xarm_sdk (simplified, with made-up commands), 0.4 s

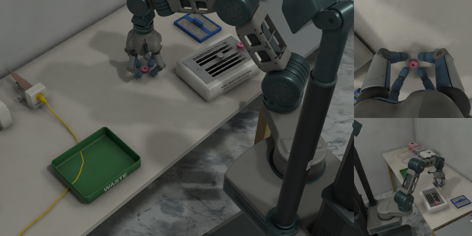R 589 158 17, 0 0 -100, 95 30 0, 40, tips 0 -30 157, 30 0 157, 0 29 157, -29 0 157. Camera -535 851 1290, 53 -39 -75, -58 -81 1
arm.set_servo_cartesian([588.8, 158.2, 16.9, 179.9, -0.2, 107.5])
arm.set_gripper_position(214)
arm.move_thumb(0.0, -29.9, 156.6)
arm.move_index(29.7, 0.0, 156.7)
arm.move_middle(0.0, 29.4, 156.7)
arm.move_ring(-28.9, 0.0, 156.5)

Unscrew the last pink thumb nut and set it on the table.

arm.set_servo_cartesian([581.3, 143.9, 58.5, 180.0, -0.1, 90.0])
arm.set_gripper_position(107)
arm.move_thumb(0.0, -20.7, 153.1)
arm.move_index(16.1, 0.0, 151.2)
arm.move_middle(0.0, 14.6, 151.1)
arm.move_ring(-13.9, 0.0, 151.1)
